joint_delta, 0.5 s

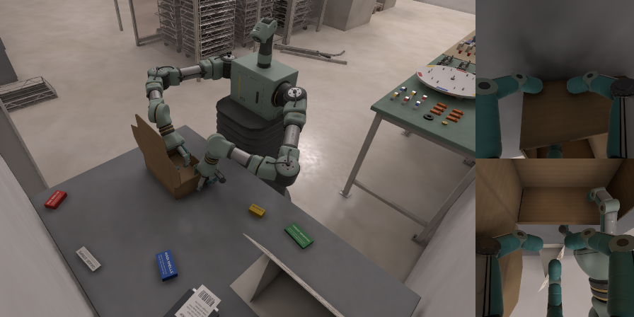R joints 92 18 -92 82 -86 61 73, 557 83 131, 3 64 -76, -85 42 32, 32, tips 0 -25 133, 23 9 133, -19 11 132. L joints 71 38 -76 112 -139 100 71, 495 119 22, 18 -21 -96, 86 51 5, 35, tips 0 26 132, 22 -13 132, -22 -13 132. Torso joints 286. Base. Camera 1033 838 976, -54 -51 -67, -72 69 5

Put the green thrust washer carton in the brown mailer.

R500500500500501502499497t500502499i497502500m500500500 L588515526511563568471501t500500500i500500500m501500499 B500500500
